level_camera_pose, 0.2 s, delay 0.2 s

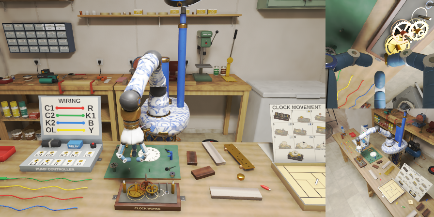R -118 501 689, 0 100 -2, 6 -2 -100, 26, tips 0 -21 132, 18 11 132, -18 10 133. Base. Camera 651, 0 38 93, 100 0 0
R471625422500600498506498400026t500500500i500500500m500500500 B500500500

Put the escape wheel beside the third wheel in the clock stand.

R450629441500600499492499400026m499501499
